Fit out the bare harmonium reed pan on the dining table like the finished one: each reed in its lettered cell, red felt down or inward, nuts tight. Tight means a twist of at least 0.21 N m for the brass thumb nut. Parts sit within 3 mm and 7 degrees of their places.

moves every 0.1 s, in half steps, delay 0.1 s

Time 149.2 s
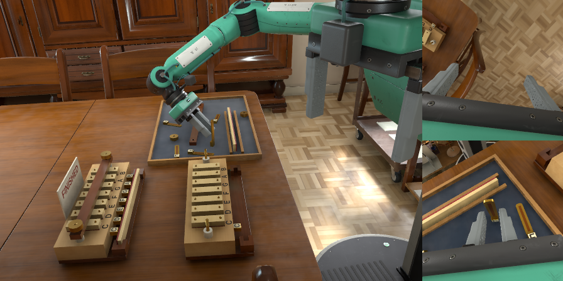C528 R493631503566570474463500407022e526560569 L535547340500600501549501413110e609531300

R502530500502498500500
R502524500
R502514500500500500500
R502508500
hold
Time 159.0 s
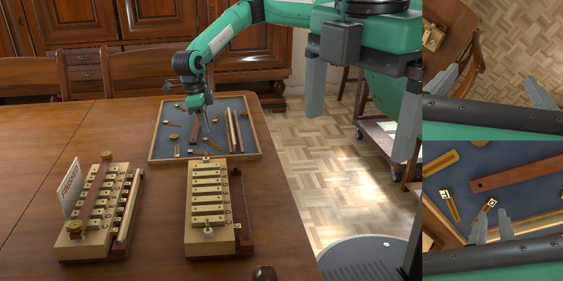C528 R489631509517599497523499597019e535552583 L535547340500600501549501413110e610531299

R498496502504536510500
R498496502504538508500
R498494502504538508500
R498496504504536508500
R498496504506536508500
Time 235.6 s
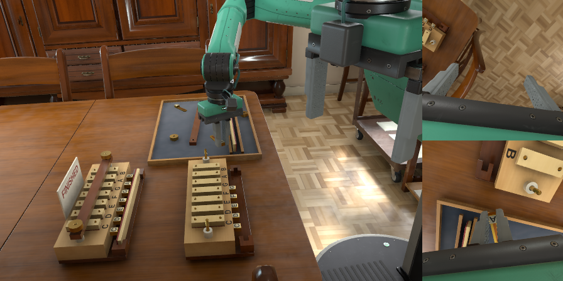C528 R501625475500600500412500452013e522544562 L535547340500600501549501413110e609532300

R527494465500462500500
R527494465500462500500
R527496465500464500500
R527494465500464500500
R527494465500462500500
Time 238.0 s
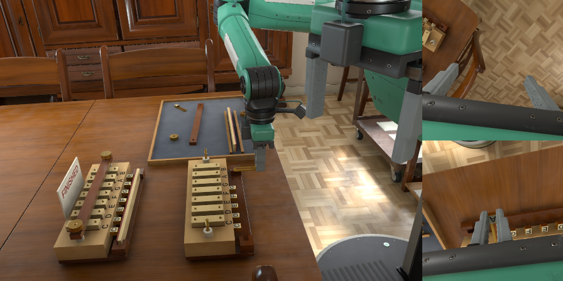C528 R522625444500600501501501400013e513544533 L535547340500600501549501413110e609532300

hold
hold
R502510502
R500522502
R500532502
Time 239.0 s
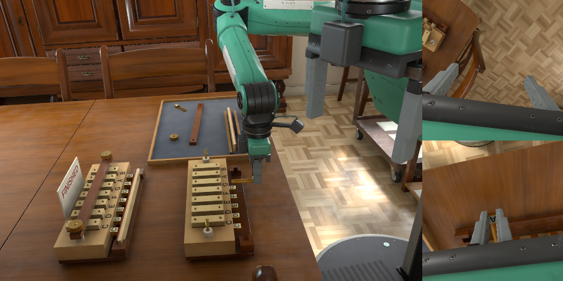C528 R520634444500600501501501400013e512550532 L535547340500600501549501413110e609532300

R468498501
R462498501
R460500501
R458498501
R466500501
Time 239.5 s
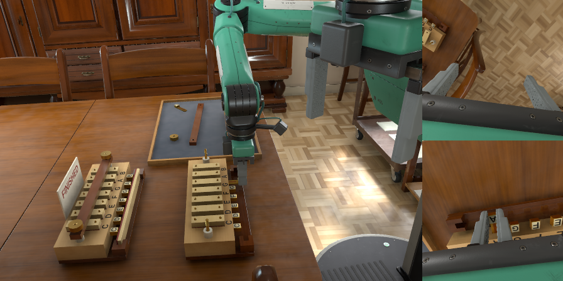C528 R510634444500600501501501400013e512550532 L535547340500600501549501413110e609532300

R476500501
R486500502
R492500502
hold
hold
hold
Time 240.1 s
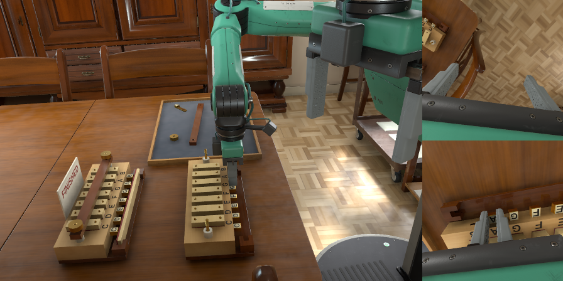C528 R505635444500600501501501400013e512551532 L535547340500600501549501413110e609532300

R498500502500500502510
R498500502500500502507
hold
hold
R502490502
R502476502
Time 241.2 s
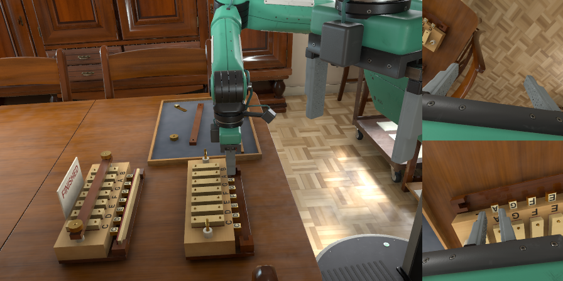C528 R504625447499600501493501400024e514545537 L535547340500600501549501413110e609532300

R486488548500536500500
R486494548500538500500e511492540
R486498548498538500500e511494534
R487500546498538500500
R486500548500538500500
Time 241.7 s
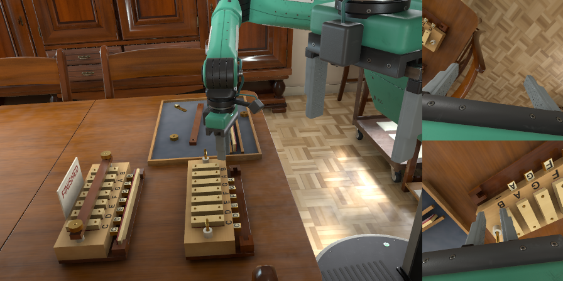C528 R501623458500600500462500408024e516543546 L535547340500600501549501413110e609532300

R486500548500538500500
R487500546500538500500
R487500546500538500500
R487500546500538500500
R486500548500538500500
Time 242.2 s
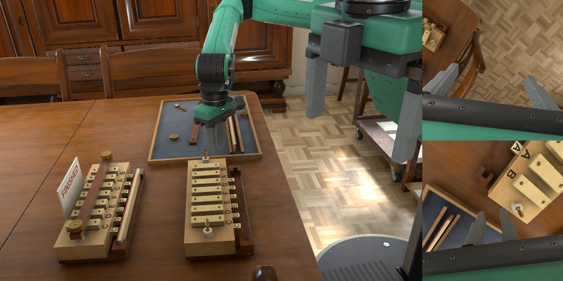C528 R496623470500600500431500427024e520543557 L535547340500600501549501413110e609532300

R486500548500538500500
R486500548500538500500e515498529
R486500548500538500500e517496531
R487500546498536500500e517502531
R487500546498536500500e517502529
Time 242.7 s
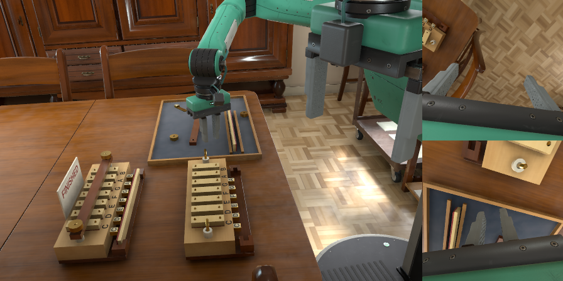C528 R492624483500600500410500457024e525543566 L535547340500600501549501413110e609532300

R487500546500538500500
R487500546500538500500
R484500548500538500500
R486500548500538500500
R487500546500538500500
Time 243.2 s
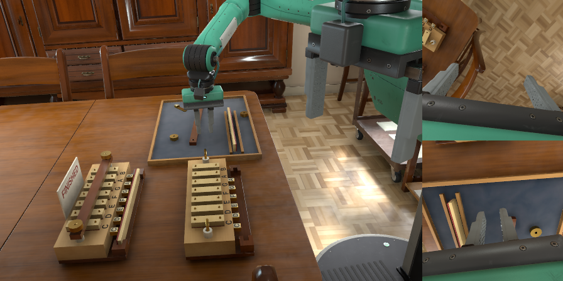C528 R488624496500600500400500495024e531544576 L535547340500600501549501413110e609532300

R487500546500538502500
R487500546500538500500
R487500546500538500500
R487500546500538500500
R486500548500538500500e514496514
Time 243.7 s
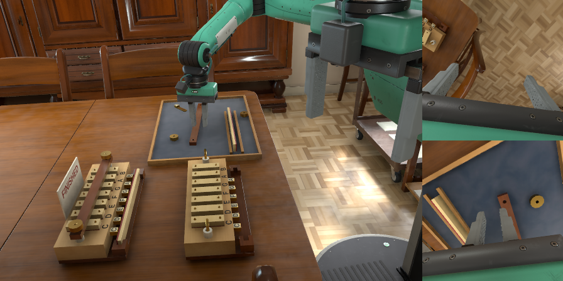C528 R484625507500600499404500527024e535545582 L535547340500600501549501413110e609532300

R487500546500536500500e514496514
R487500546502536500500
R487500546502538500500
R487500546500538500500
R487500546500538500500
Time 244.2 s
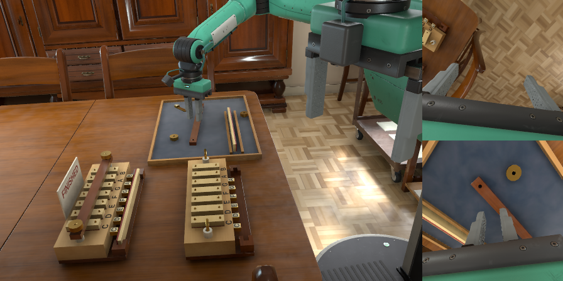C528 R480625520500600500419500559024e540545587 L535547340500600501549501413110e609532300

R487500546500538502500
R487500546500538502500
R487500546500538500500
R487500546500538500500
R487500546500536500500
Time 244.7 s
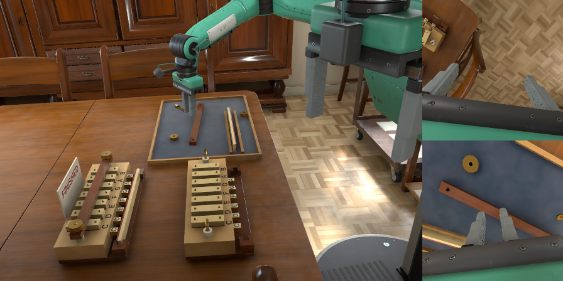C528 R475626533500600500449500586024e545547592 L535547341500600501549501413110e609532300

R487500546500536500500e508496506
R487500546500538500500
R487500546500538500500
R487500546500538500500
R487498544500538500500
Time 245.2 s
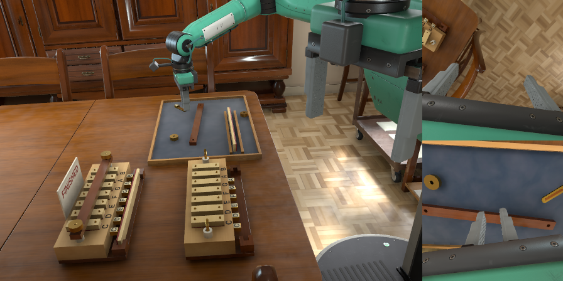C528 R471626546500600500482500598024e548547594 L535547341500600501549501413110e609532300

R489500546502538500500
R489500546502538500500
R487500546500538500500
R487500546500538500500
R487500546500538500500
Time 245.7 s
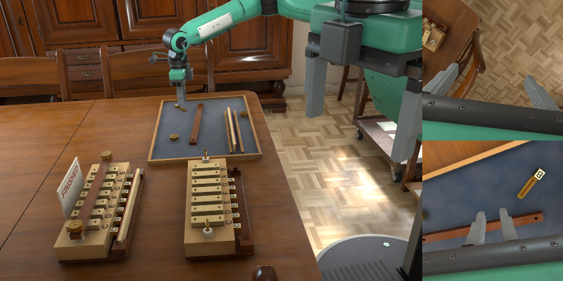C528 R468626557500600500515500599024e549548596 L535547341500600501549501413110e609532300

R487500544500536500500
R487500544500536500500e496494496
R487500544500538500500e496496496
R487498544500538500500
R489502546502538500500
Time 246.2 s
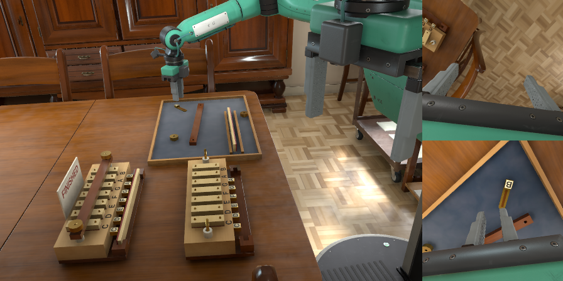C528 R464627569501600500549500587024e550548596 L535547341500600501549501413110e609532300

R487504544502536500500
R489508538500532500500
R493508526500524502500
R497508516500514502500
R500506508500506500500
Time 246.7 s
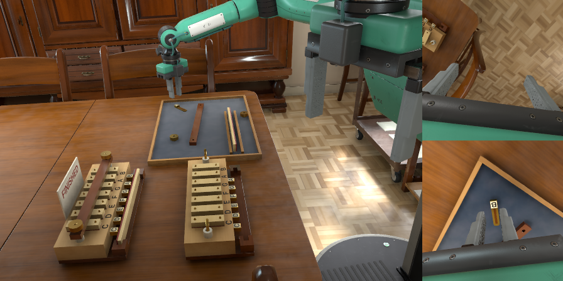C528 R460629580501600500574500567024e549550595 L535547341500600501549501413110e609532300

R500504502
hold
hold
hold
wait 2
R502498498
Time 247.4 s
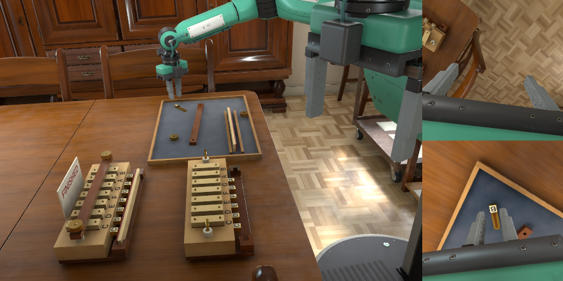C528 R460630581501600500575499566024e548551595 L535547341500600501549501413110e609532300

hold
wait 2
R502508500
R502520500
R502530500
R502532500
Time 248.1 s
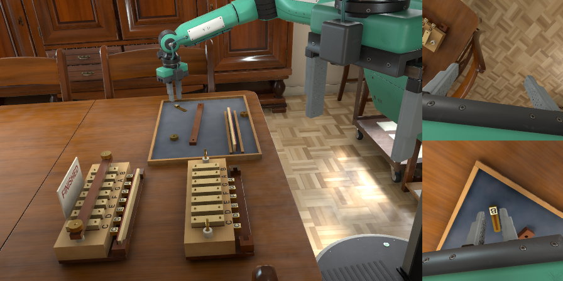C528 R460635581501600500575499566024e548552595 L535547341500600501549501413110e609532300

R502526500
R502520500
R502512500
R502506500
hold
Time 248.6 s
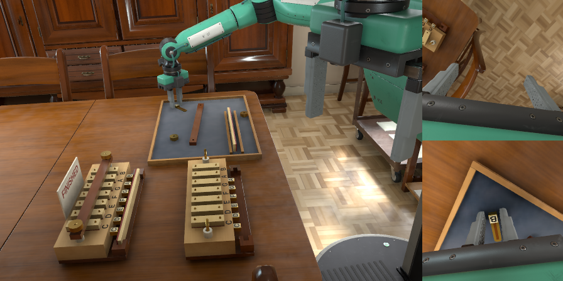C528 R460640581501600500575499566024e547554594 L535547341500600501549501413110e609532300

hold
R502498500500500502476
hold
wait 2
R502496498
R504486496500498500500
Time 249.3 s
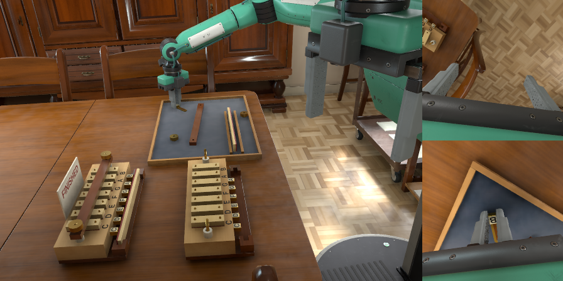C528 R460640581500600500575500566013e547554594 L535547341500600501549501413110e609532300

R506476490500492500500
R513472478500480500500
R519474465500468500500
R521480459500464500500e504486502
R521488457500462500500
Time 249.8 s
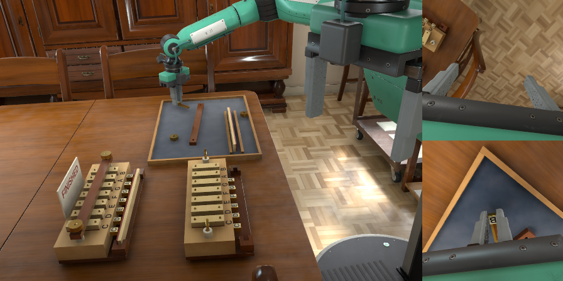C528 R463635575500600500562500578013e549551596 L535547341500600501549501413110e609532300

R521490457500462500500
R523492457500462500500
R523492457500462500500
R523494457500462500500
R521494457500462500500
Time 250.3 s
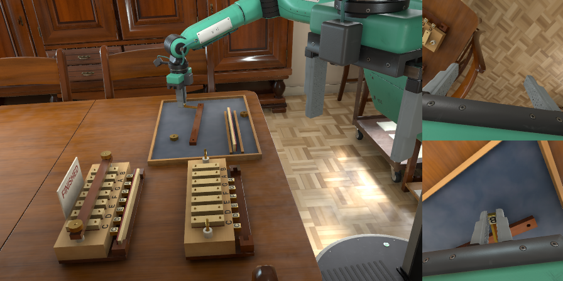C528 R468633563500600500530500595013e551550597 L535547341500600501549501413110e609532300

R521494459500462500500
R521494459500462500500
R521494457500462500500
R521494457500462500500e492494494
R523494457498462500500e492494494
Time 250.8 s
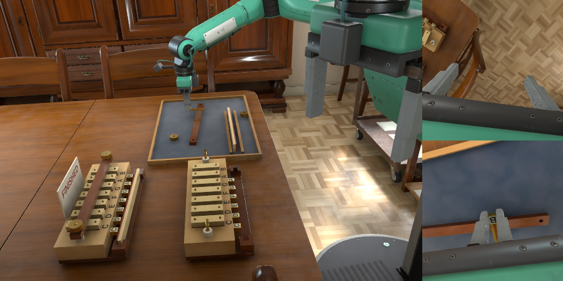C528 R473632553500600501498499600013e551550597 L535547341500600501549501413110e609532300

R523494459498464500500e492496494
R521494459500464500500e490496492
R521492459500462500500e490496492
R523494457500462500500e490496492
R523494457500462500500
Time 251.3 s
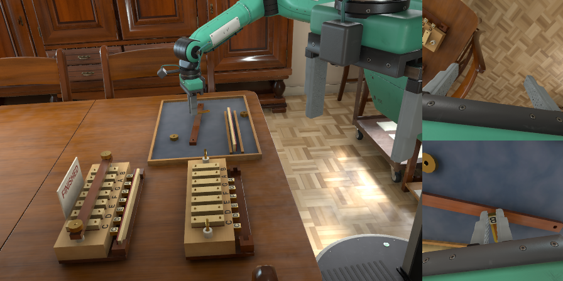C528 R479631540500600500460500591013e549548595 L535547341500600501549501413110e609532300

R521494459500462500500
R521494459500462500500
R521494459500462500500
R521494457500462500500
R523494457498462500500
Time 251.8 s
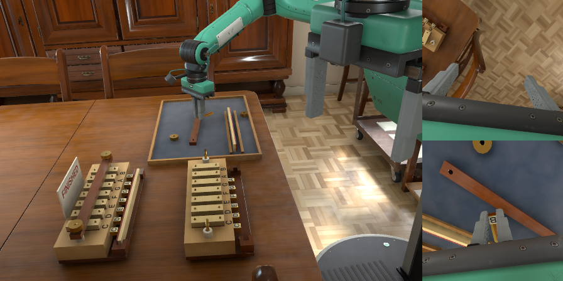C528 R485630529500600500430500571013e546548593 L535547341500600501549501413110e609532300

R523494459498462500500
R523494459500462500500e483490483
R521494459500464500500
R521492457500462500500
R521494459500462500500
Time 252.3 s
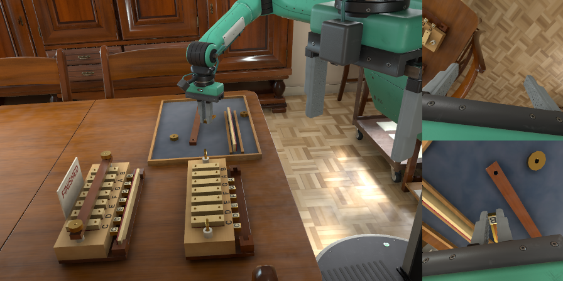C528 R490628517500600500409500542013e542546589 L535547340500600501549501413110e609532300

R521494459500462500500
R521494459500464500500
R523494459500462500500
R523494459500462500500
R521494459500462500500e479492475
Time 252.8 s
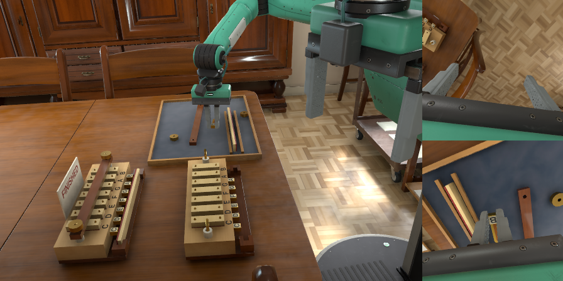C528 R496627505500600500400500506013e537546584 L535547340500600501549501413110e609532300

R521494459500462500500e477490471
R521494459500462500500e477496471
R523494459500462500500e479496473
R523494459498462500500e479494469
R521494459498462500500e479496469
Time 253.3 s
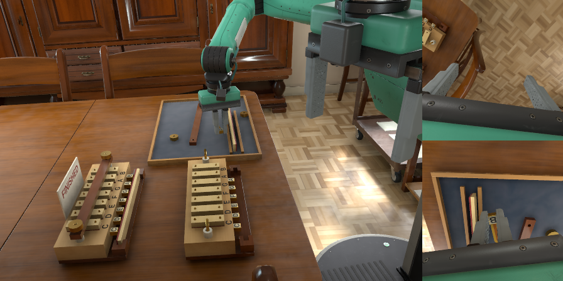C528 R502626494500600500405500470013e532543577 L535548340500600501549501413110e609532300

R521494459500462500500
R523496459500464500500
R523494459500464500500
R521494459500462500500
R521494459500462500500
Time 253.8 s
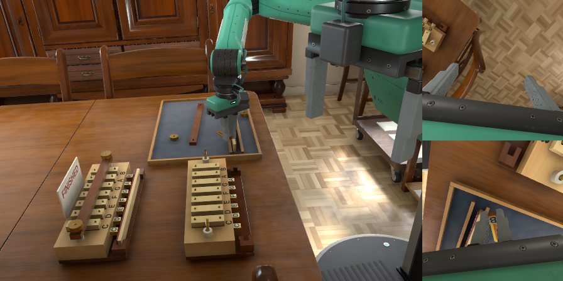C528 R506625483501600500419500442013e527543570 L535547340500600501549501413110e609532300

R521494461500462500500
R521494461500462500500
R523494459500462500500
R523494459500462500500e481492457
R523494459500462500500
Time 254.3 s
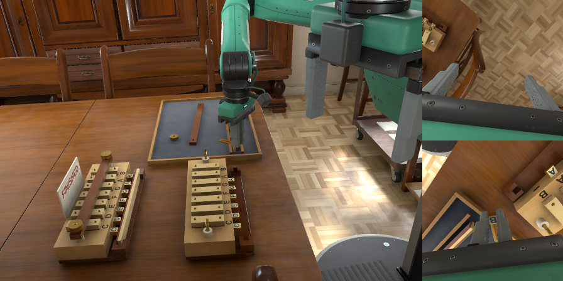C528 R513624470501600500448501415013e521542558 L535547340500600501549501413110e609532299

R521494461500462500500
R521496461500462500500
R521496461498462500500
R521498459498462500500
R521500463500466500500
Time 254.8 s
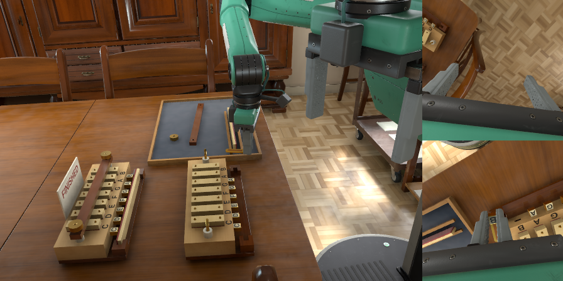C528 R517623460501600500479501402013e517541549 L535547340500600501549501413110e609532299

R517504473500474500500
R511506480500480500500
R506506490
R504506496500496502500
hold
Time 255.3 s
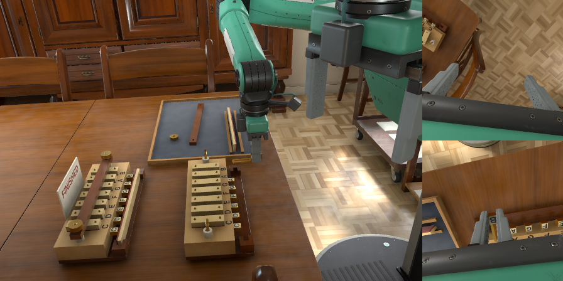C528 R521624453501600501501501400013e515543541 L535547340500600501549501413110e609532300

hold
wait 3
R500500504
hold
hold
hold
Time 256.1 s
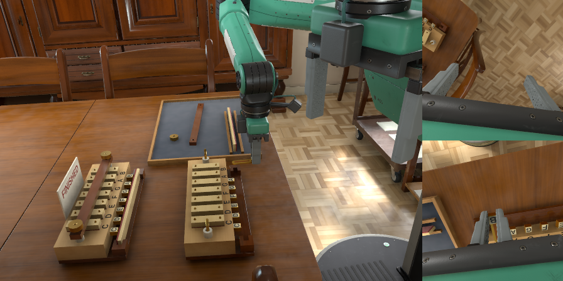C528 R521625453500600501501501400013e515543541 L535547340500600501549501413110e609532300

R502502504500498504500
R500508504500498508500
R500522504500500508500e498502494
R500536502
R500536500
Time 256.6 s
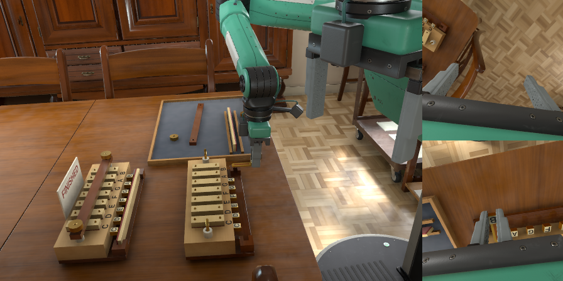C528 R521630453496600501502501400013e514544540 L535548340500600501549501413110e609532300

R496528502
R488516502
R480508501
R474502501
R468498501
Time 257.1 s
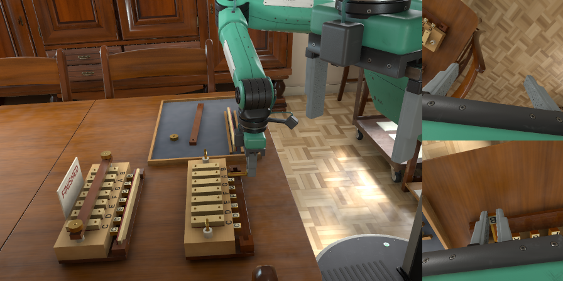C528 R516635453496600501502501400013e514547539 L535547340500600501549501413110e609532300

R460498501
R456500501
R464498501
R474500501
R484500501
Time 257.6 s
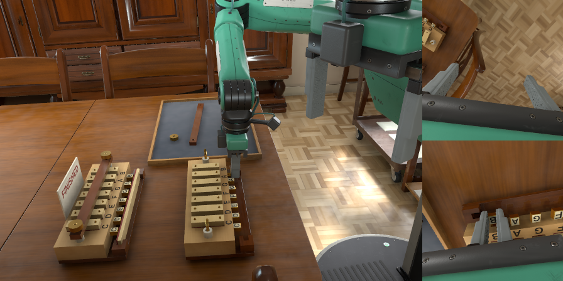C528 R506635453496600501502501400013e514548540 L535547340500600501549501413110e609532300

R490500502
hold
hold
hold
R498500502500500500510
R498500502500500500507
